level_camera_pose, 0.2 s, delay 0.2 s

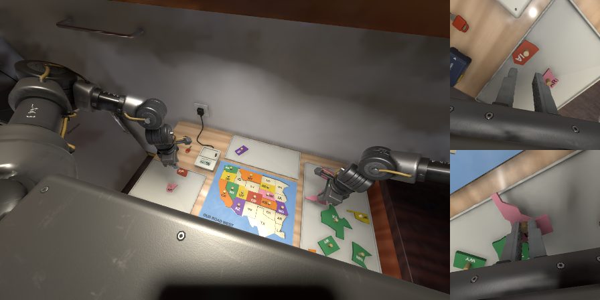R 424 664 196, 0 100 0, 53 0 85, 10. L -228 614 336, 0 100 0, 14 0 -99, 24. Base. Camera 728, 0 83 56, 100 0 0
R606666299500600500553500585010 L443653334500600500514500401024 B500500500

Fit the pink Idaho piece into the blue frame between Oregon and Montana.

R587661305500600500579500562000
